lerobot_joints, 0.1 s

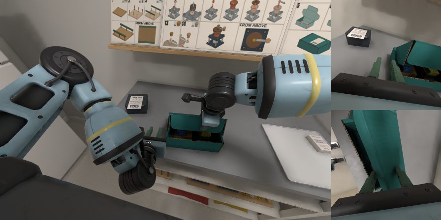R joints 134 19 -114 104 87 -66 -9, 516 -55 148, 33 2 -94, 94 7 33, 54. L joints 124 15 -136 138 16 -108 142, 446 130 117, 94 9 -34, 10 -100 2, 26. Torso joints 446. Base. Head 14 44. Camera 170 20 514, 70 17 -69, 24 -97 0
{"right_j1.pos": 133.9, "right_j2.pos": 19.3, "right_j3.pos": -114.2, "right_j4.pos": 104.2, "right_j5.pos": 86.6, "right_j6.pos": -65.8, "right_j7.pos": -8.9, "right_grip.pos": 49, "left_j1.pos": 123.6, "left_j2.pos": 15.4, "left_j3.pos": -135.6, "left_j4.pos": 138.3, "left_j5.pos": 16.0, "left_j6.pos": -108.4, "left_j7.pos": 141.7, "left_grip.pos": 24, "t1.pos": 446.3, "forward.pos": 0.0, "left.pos": 0.0, "turn_left.pos": 0.0, "pan.pos": 13.9, "tilt.pos": 43.6}

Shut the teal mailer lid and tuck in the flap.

{"right_j1.pos": 134.3, "right_j2.pos": 19.1, "right_j3.pos": -118.0, "right_j4.pos": 112.0, "right_j5.pos": 72.3, "right_j6.pos": -63.6, "right_j7.pos": 5.0, "right_grip.pos": 63, "left_j1.pos": 125.0, "left_j2.pos": 22.9, "left_j3.pos": -135.5, "left_j4.pos": 136.2, "left_j5.pos": 10.9, "left_j6.pos": -102.6, "left_j7.pos": 133.5, "left_grip.pos": 33, "t1.pos": 446.0, "forward.pos": 0.0, "left.pos": -0.1, "turn_left.pos": 0.0, "pan.pos": 13.7, "tilt.pos": 43.6}
